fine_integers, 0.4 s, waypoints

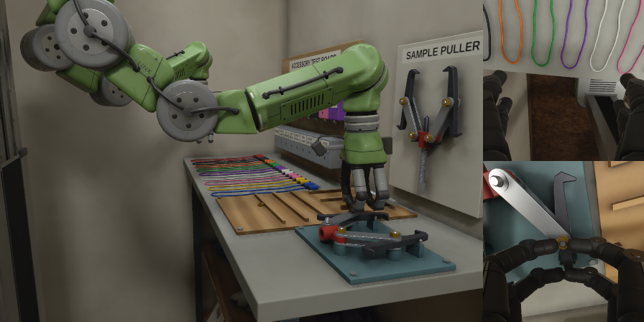R 570 -271 42, 6 -1 -100, 30 95 1, 8, tips 18 -12 130, 18 12 131, -18 8 129, -18 -7 129. L 393 355 119, 0 0 -100, 0 -100 0, 126, tips 18 74 147, 18 -74 147, -18 -74 147, -18 74 147. Base. Camera 153 -828 259, 30 94 -18, 95 -31 -1
56961,-27130,4153,4751,30401,-63,801,1825,-1204,13038,1842,1197,13102,-1842,768,12922,-1842,-720,12910,39296,35508,11891,-31410,1,23,12610,1842,7400,14657,1842,-7408,14653,-1842,-7409,14653,-1842,7407,14654,0,0,0

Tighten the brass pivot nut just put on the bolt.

55785,-28260,3969,17863,25201,-584,0,1826,-931,12943,1842,653,12845,-1842,819,12920,-1842,-616,12848,39328,35517,11879,-31408,1,24,12610,1842,7400,14657,1842,-7408,14653,-1842,-7409,14653,-1842,7407,14654,4,3,2
